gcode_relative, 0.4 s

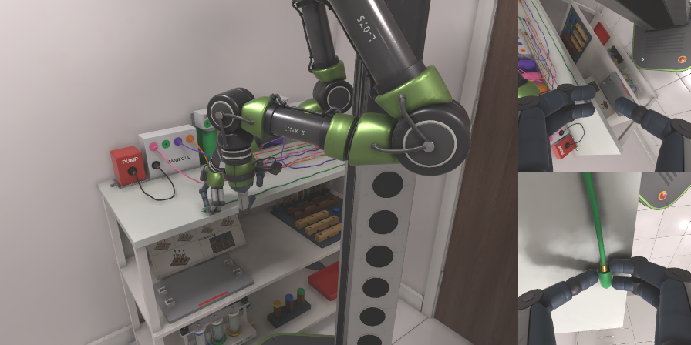R 361 -181 3, 19 20 -96, -64 77 3, 12, tips 0 -15 129, 12 14 130, -12 15 130. L 170 92 208, -13 -62 -77, 11 76 -64, 21, tips 0 20 130, 12 -18 131, -12 -18 131. Base. Camera 70 847 591, 11 -91 -40, -99 -10 -4

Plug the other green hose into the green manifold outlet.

T1 G91 G1 X0.0 Y0.0 Z0.0 A0.0 B0.0 C0.0 S0.0
T1 M100 (thumb) 0.0 6.3 -2.9
T1 M100 (index) 0.0 -3.3 -1.2
T1 M100 (middle) 0.0 -4.7 -1.5
T2 G91 G1 X0.0 Y0.0 Z0.0 A0.0 B0.0 C0.0 S21.1
